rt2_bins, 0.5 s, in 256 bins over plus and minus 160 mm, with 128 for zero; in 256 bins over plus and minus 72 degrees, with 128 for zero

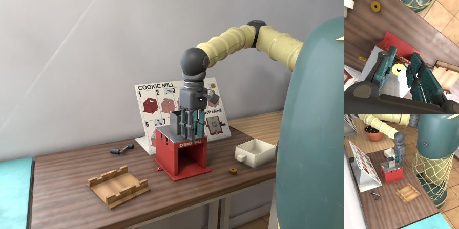R 482 -96 159, 1 0 -100, 27 96 0, 32. Base. Camera 116 598 469, 52 -80 -30, -84 -54 -1

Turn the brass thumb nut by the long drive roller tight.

0 131 118 128 128 127 224 182 128 128 128
